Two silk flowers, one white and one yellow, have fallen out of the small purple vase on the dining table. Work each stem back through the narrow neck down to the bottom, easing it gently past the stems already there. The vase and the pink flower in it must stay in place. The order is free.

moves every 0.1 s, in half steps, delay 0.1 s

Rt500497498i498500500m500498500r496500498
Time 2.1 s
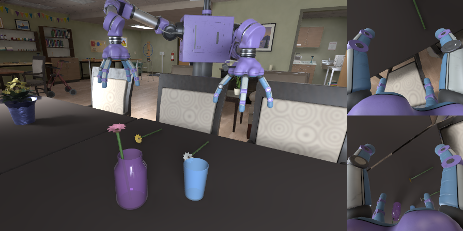C518 R431537496500600500595500469196t500390679i609500679m500609679r391500679 L573549447500600500405500531195t500610679i610500679m500390679r390500679

Rt500481489i492500502m500492502r487500494
Rt500478488i484500505m500484505r486500494
Rt500478486i484500504m500484504r486500493
Rt500483487i483500503m500483503r489500493
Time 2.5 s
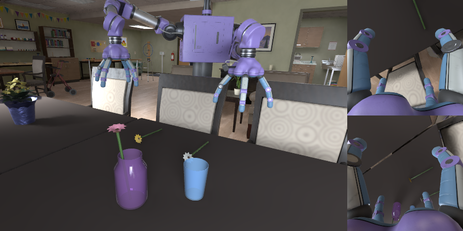C518 R431537496500600500595500469196t500369667i596500683m500596683r377500673 L574549447500600500405500531195t500610679i610500679m500390679r390500679

Ri483500503m500483503r491500494
Rt500495495i483500502m500483502r491500493
Ri483500501m500483501r490500493
Ri483500501m500483501r491500493
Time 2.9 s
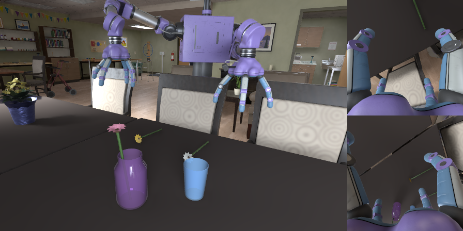C518 R431537496500600500595500469196t500359658i579500685m500579685r367500666 L574549447500600500405500531195t500610679i610500679m500390679r390500679

Ri483500500m500483500
Ri484500499m500484499
Ri484500498m500484498
Ri484500497m500484497
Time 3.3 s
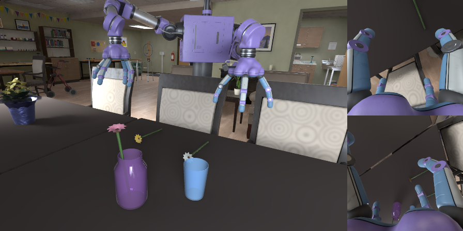C518 R431537496500600500595500469181t500359658i559500685m500559685r360500661 L574549447500600500405500531195t500610679i610500679m500390679r390500679

Ri484500497m500484497
R499502498i486500497m500486497 L504500499
R492508490495496497500i488500498m500488498 L518504498503498497500
R482514478487492494500i489500498m500489498 L537508496504496494500
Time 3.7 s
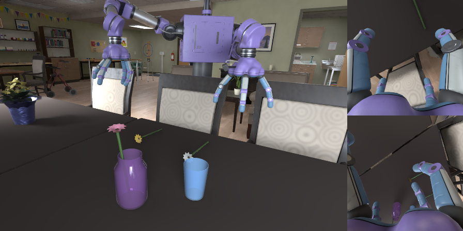C518 R430538495501600499595499470161t500359658i539500681m500539681r360500660 L575549447501600501405501531195t500610679i610500679m500390679r390500679

R472522467480488490500i489500498m500489498 L558512498508496491500
R467528458475488489500i491500498m500491498 L573514499511494490500
R464532449471486488500 L584514498511492490500
R464530447469486489500 L580512499512492492500
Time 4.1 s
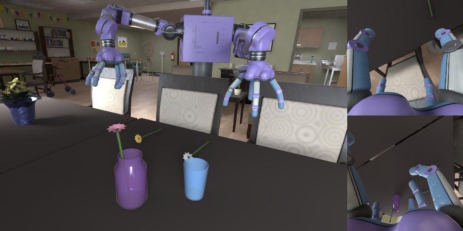C518 R424543486509598483597487480150t500359658i528500679m500528679r360500660 L590552446507599508404505527195t500610679i610500679m500390679r390500679

R464528449470488491500 L564508502508494493500
R469526449470490493500 L547504504506496494500
R473526448470492493500 L524504503
R474528445468492493500
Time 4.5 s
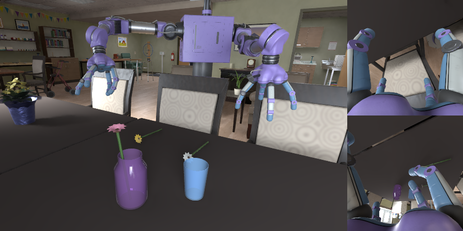C518 R417549475518592464597478492149t500359658i528500679m500528679r360500660 L600553447511599513403507524195t500610679i610500679m500390679r390500679

R475530441465492495500
R477534436463492495500
R478534433461494498500
R482534432460496498500
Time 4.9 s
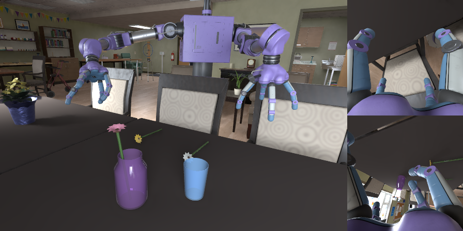C518 R413554464523581447596474502149t500359658i527500679m500528679r360500660 L600553447511599513403508524195t500610679i610500679m500390679r390500679

R483534430460498500500
R490534430458500501500
R495534428459500503500
R502534428459502505500
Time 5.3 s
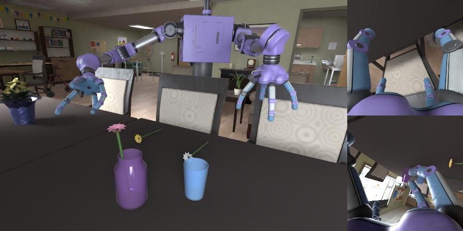C518 R411560449525563427596476512149t500359658i527500679m500528679r360500660 L600553447511599513403508524195t500610679i610500679m500390679r390500679

R511532425459506505500
R519532422460508507500
R529530421463510508500
R537528421466512511500
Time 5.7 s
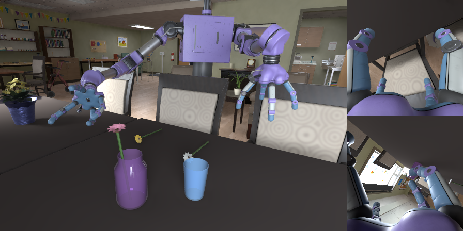C518 R413566433522542412597483516149t500359658i527500679m500527679r360500660 L600553447511599513403508524195t500610679i610500679m500390679r390500679

R546526420468516512500
R549522423471518514500
R548518434479518513500
R543514444485516511500
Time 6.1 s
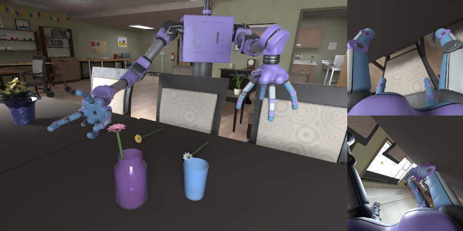C518 R424571415508522403600496508149t500359658i527500679m500527679r360500660 L600553447511599513403508524195t500610679i610500679m500390679r390500679

R539510452489516510500
R535508459492516509500 L500500500
R530508469498514507500
R527506474500512506500
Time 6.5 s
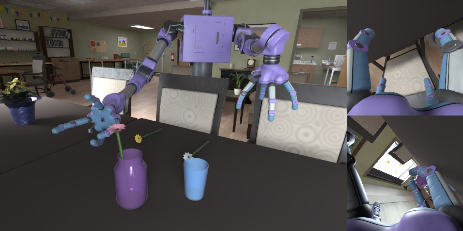C518 R431573406497517401600503497149t500359658i527500679m500527679r360500660 L600553447511599513403508524195t500610679i610500679m500390679r390500679

R527506474500510506500
R529506472500512506500
R546514466507516508500
R565518460514520510500
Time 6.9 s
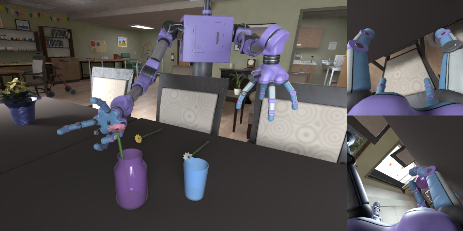C518 R437575400488518402599508489149t500359658i527500679m500527679r360500660 L600553447511599513403508524195t500610679i610500679m500390679r390500679

R567516466518518509500
R556512478519514506500
R548514485520510504500
R553512487520508502500
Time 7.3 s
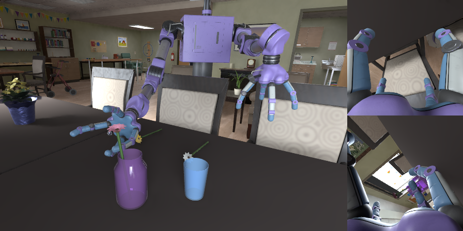C518 R449578395476529407597515480149t500359658i527500679m500527679r360500660 L600553447511599513403508524195t500610679i610500679m500390679r390500679

R565512492526508502500
R580510495532506502500
R589506501536502501500
R587506510537500498500
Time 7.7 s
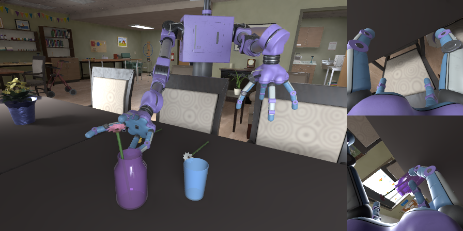C518 R464581394472547416596520480149t500359658i527500679m500527679r360500660 L600553447511599513403508524195t500610679i610500679m500390679r390500679

R586504518537498498500
R585500523535498499500
R583500530535496497500
R580498533536494495500
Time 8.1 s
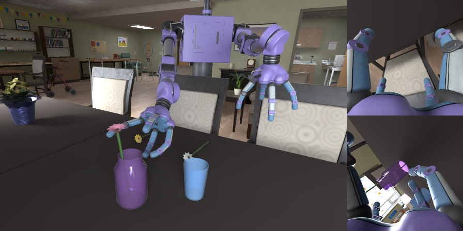C518 R480582399474565429596523486149t500359658i527500679m500527679r360500660 L600553447511599513403508524195t500610679i610500679m500390679r390500679

R576502539536492495500
R576500540535492497500
R576502545535490497500
R572502548534490495500
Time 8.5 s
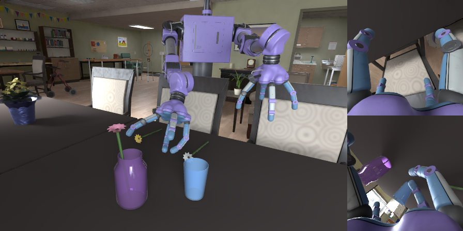C518 R499583409481583448597522500149t500359658i527500679m500527679r360500660 L600553447511599513403508524195t500610679i610500679m500390679r390500679

R569504549534490495500
R567504552534490495500
R568506554534490495500
R562510555534490495500
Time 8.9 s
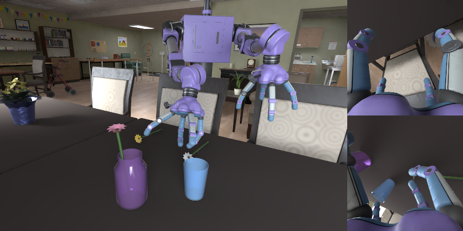C518 R512584419487593465598518511149t500359658i527500679m500527679r360500660 L600553447511599513403508524195t500610679i610500679m500390679r390500679

R557512551532490494500
R546510544526492496500
R535510537520494498500
R523508526516496497500
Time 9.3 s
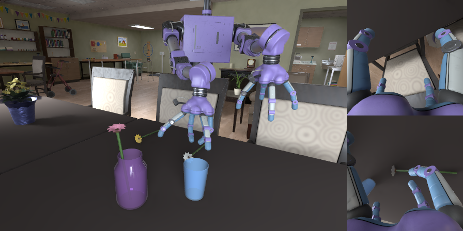C518 R524586430491598483597512521149t500359658i527500679m500527679r360500660 L600553447511599513403508524195t500610679i610500679m500390679r390500679

R512504511
R503502503
hold
hold
R497520499
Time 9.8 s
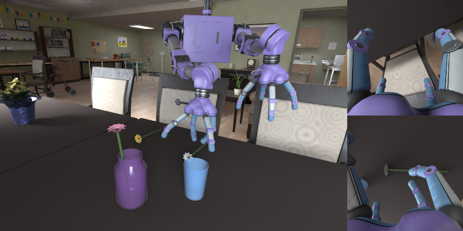C518 R527587432493599488597510523149t500359658i527500679m500527679r360500660 L600553447511599513403508524195t500610679i610500679m500390679r390500679

R496538495
R496546495500498500500
R498538494
R499532498
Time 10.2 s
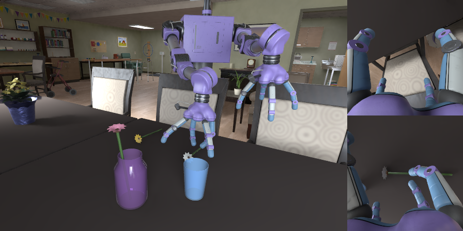C518 R526593432493599489597510524149t500359658i527500679m500527679r360500660 L600553447511599513403508524195t500610679i610500679m500390679r390500679

R499522498
R500514500
hold
hold
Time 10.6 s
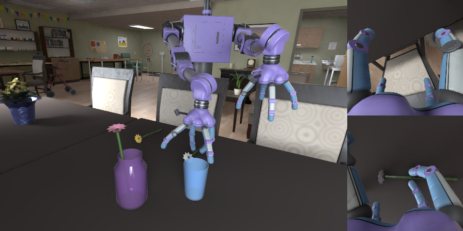C518 R526598432493599488597510524149t500359658i527500679m500527679r360500660 L600553447511599513403508524195t500610679i610500679m500390679r390500679

hold
Ri494500500m500494500
hold
Ri494500500m500494500
Ri494500500m500494500
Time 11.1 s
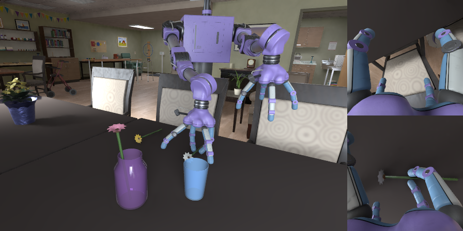C518 R526598431493599488597510524144t500359658i522500679m500522679r360500660 L600553447511599513403508524195t500610679i610500679m500390679r390500679

Ri494500500m500494500
Ri494500500m500494500
Ri494500499m500494499
Ri494500499m500494499
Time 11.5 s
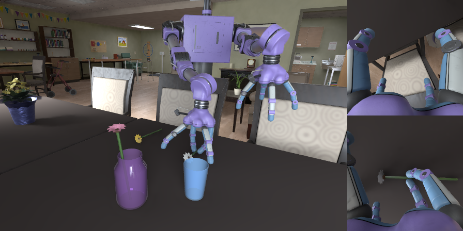C518 R526598431493599488597510524139t500359658i517500680m500517680r360500660 L600553447511599513403508524195t500610679i610500679m500390679r390500679

Ri494501499m501494499
Ri494502499m502494499
Ri494503499m503494499
Ri492504497m504492497
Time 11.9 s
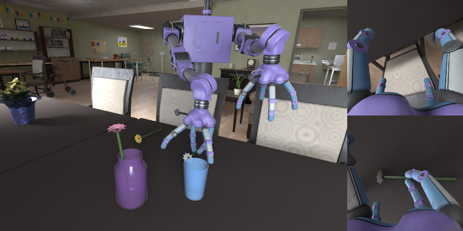C518 R526598431493599488597510524136t500359658i514499681m499514681r360500660 L600553447511599513403508524195t500610679i610500679m500390679r390500679

Ri491506496m506491496
R499498503500506500500i491507495m507491495
R498492507500514500500
R498490513500524500500
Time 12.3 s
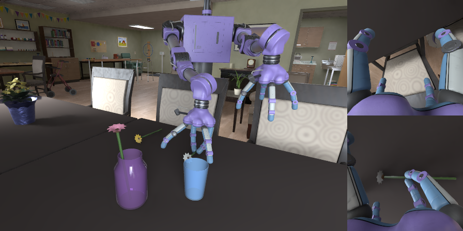C518 R526597432493599488598510519135t500359658i513499680m499513680r360500660 L600553447511599513403508524195t500610679i610500679m500390679r390500679

R498490520500532500500
R499494523500538500500
R499496523500540500500
R499500523500540500500
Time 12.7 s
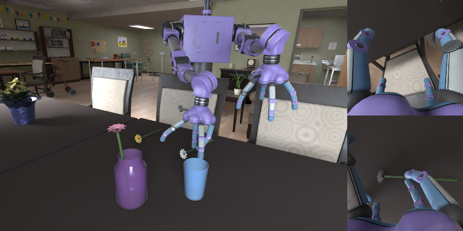C518 R525596437490599490599509493135t500359658i513499680m499513680r360500660 L600553447511599513403508524195t500610679i610500679m500390679r390500679

R499500523502540499500
R498502526503540501500
R497504524501540502500
R499510521500536500500
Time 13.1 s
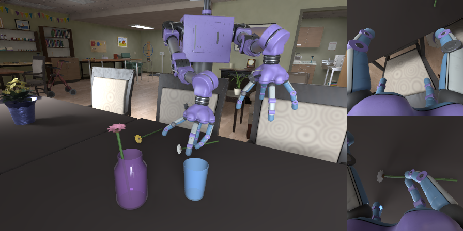C518 R525596441488599494594510468135t500359658i513499680m499513680r360500660 L600553447511599513403508524195t500610679i610500679m500390679r390500679

R497510516500528500500
R499508511502518499500
R500506506502508499500
hold
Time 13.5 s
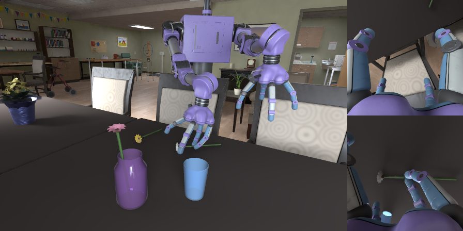C518 R525598444487599496587510451135t500359658i513499680m499513680r360500660 L600553447511599513403508524195t500610679i610500679m500390679r390500679

hold
hold
Ri506500501m500506501
hold
Ri506500501m500506501
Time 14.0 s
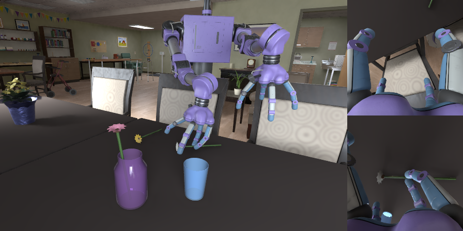C518 R525598444487599496587510451138t500359658i516499681m499516681r360500660 L600553447511599513403508524195t500610679i610500679m500390679r390500679

Ri506500500m500506500
Ri506501500m501506500
Ri506501500m501506500
Ri506501500m501506500
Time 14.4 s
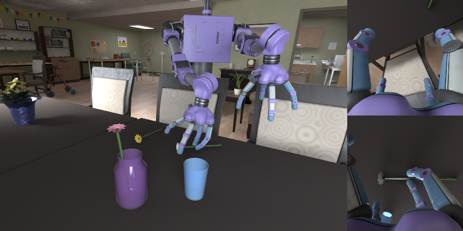C518 R525598444487599496587510452144t500359658i522499681m499522681r360500660 L600553447511599513403508524195t500610679i610500679m500390679r390500679

Ri506501500m501506500
Rm500504499
Ri502500499m500501499
Ri500500498m500500498
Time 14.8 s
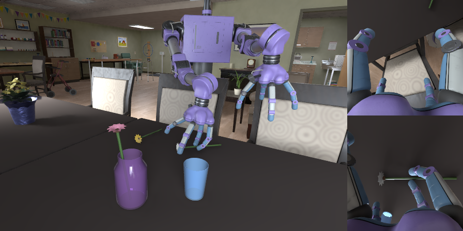C518 R525598444487599496587510452149t500359658i528500680m500527680r360500660 L600553447511599513403508524195t500610679i610500679m500390679r390500679

hold
hold
R488500495502500493500
R476500491504498486500
R459500484506496479500 L500500500500498500500
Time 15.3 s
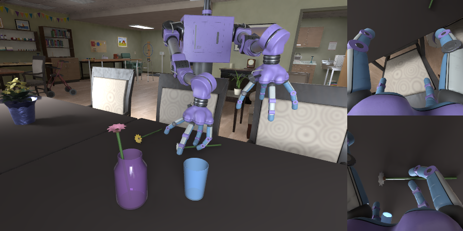C518 R523598444490599497587508452149t500359658i527500679m500527679r360500660 L600553447511599513403508524195t500610679i610500679m500390679r390500679

R451502480508496472500
R444500476508496468500
R445500478508496468500
R455500483506496473500
